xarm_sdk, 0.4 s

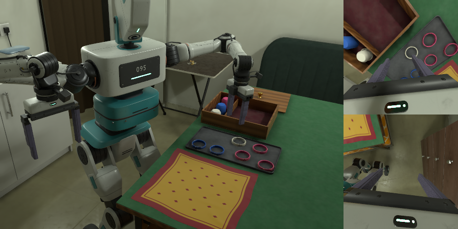R 277 -426 228, 0 0 -100, 0 -100 0, 128. L 391 347 110, -1 0 -100, 96 -27 -2, 80. Base. Camera 1089 -714 766, -64 61 -47, 68 74 3
right.set_servo_cartesian([276.7, -425.6, 228.1, 179.9, -0.1, 0.1])
right.set_gripper_position(850)
left.set_servo_cartesian([390.8, 347.2, 110.1, -179.1, 0.0, 74.5])
left.set_gripper_position(529)
base.move(0.0, 0.0, 0.0)

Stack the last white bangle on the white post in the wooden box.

right.set_servo_cartesian([276.8, -425.7, 228.1, 180.0, 0.0, 0.0])
left.set_servo_cartesian([438.4, 329.3, 65.3, -179.8, -0.1, 77.9])
